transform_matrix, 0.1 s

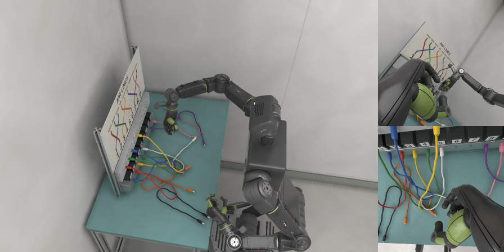R 490 -161 218, -49 64 -58, 59 -25 -77, 16, tips 17 25 106, 17 69 108, 6 43 74, -10 40 66, -21 39 59. L 210 180 249, 8 -99 9, -87 -11 -49, 17, tips 17 -25 106, 17 -69 108, 6 -44 75, -10 -40 66, -21 -39 59. Base. Camera 174 1014 1746, 12 -63 -77, -98 -17 -2
right matrix: 0.641 0.588 -0.493 0.490 0.723 -0.248 0.645 -0.161 0.257 -0.770 -0.584 0.218; gripper: 0.016; thumb: 0.017 0.025 0.106; index: 0.017 0.069 0.108; middle: 0.006 0.043 0.074; ring: -0.010 0.040 0.066; little: -0.021 0.039 0.059
left matrix: -0.492 -0.867 0.079 0.210 0.038 -0.111 -0.993 0.180 0.870 -0.486 0.087 0.249; gripper: 0.017; thumb: 0.017 -0.025 0.106; index: 0.017 -0.069 0.108; middle: 0.006 -0.044 0.075; ring: -0.010 -0.040 0.066; little: -0.021 -0.039 0.059
base: 0.000 0.000 0.000

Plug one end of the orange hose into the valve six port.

right matrix: 0.409 0.644 -0.647 0.459 0.859 -0.034 0.510 -0.131 0.306 -0.764 -0.567 0.217; gripper: 0.017
left matrix: -0.493 -0.867 0.079 0.210 0.038 -0.112 -0.993 0.180 0.869 -0.486 0.088 0.249; thumb: 0.017 -0.024 0.106
